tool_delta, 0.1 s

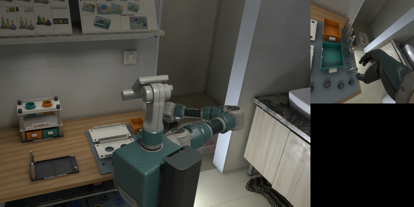R 136 960 1472, -1 100 0, 25 0 97, 32, tips 15 24 125, 24 70 125, 6 71 126, -10 40 66, -21 39 59. Base. Camera 1092, 4 47 88, 100 -7 0

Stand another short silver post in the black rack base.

R499501512500500500501t500500500r500500500l500500500 B500500500
